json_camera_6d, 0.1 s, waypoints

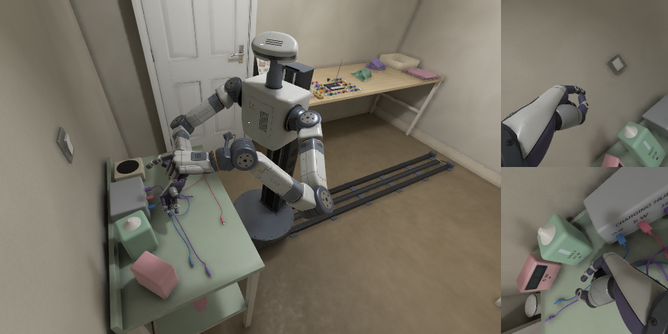R -304 177 905, 34 86 -40, -85 45 26, 6, tips 15 32 125, 16 62 125, 6 44 74, -10 41 66, -22 39 59. L -227 33 650, -67 62 40, 72 42 55, 0, tips 33 -78 95, 29 -110 121, 5 -40 63, -10 -37 59, -22 -37 54. Base. Camera 1598, 5 -75 -66
{"right": {"position": [-0.304, 0.177, 0.905], "rotation": [-0.400, -0.251, -0.881, -0.853, 0.454, 0.258], "gripper": 0.006, "thumb": [0.015, 0.032, 0.125], "index": [0.016, 0.062, 0.125], "middle": [0.006, 0.044, 0.074], "ring": [-0.010, 0.041, 0.066], "little": [-0.022, 0.039, 0.059]}, "left": {"position": [-0.227, 0.033, 0.650], "rotation": [-0.175, -0.660, 0.731, 0.721, 0.420, 0.552], "gripper": 0.000, "thumb": [0.033, -0.078, 0.095], "index": [0.029, -0.110, 0.121], "middle": [0.005, -0.040, 0.063], "ring": [-0.010, -0.037, 0.059], "little": [-0.022, -0.037, 0.054]}, "base": [0.000, 0.000, 0.000]}

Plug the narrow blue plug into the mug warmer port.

{"right": {"position": [-0.283, 0.205, 0.887], "rotation": [-0.170, -0.231, -0.958, -0.911, 0.409, 0.063], "gripper": 0.005, "thumb": [0.015, 0.032, 0.125], "index": [0.016, 0.062, 0.126], "middle": [0.006, 0.044, 0.073], "ring": [-0.010, 0.041, 0.066], "little": [-0.022, 0.039, 0.059]}, "left": {"position": [-0.227, 0.033, 0.650], "rotation": [-0.174, -0.660, 0.730, 0.721, 0.420, 0.552], "gripper": 0.000, "thumb": [0.033, -0.078, 0.094], "index": [0.029, -0.110, 0.121], "middle": [0.005, -0.040, 0.063], "ring": [-0.010, -0.038, 0.059], "little": [-0.022, -0.037, 0.054]}, "base": [0.000, 0.000, 0.000]}
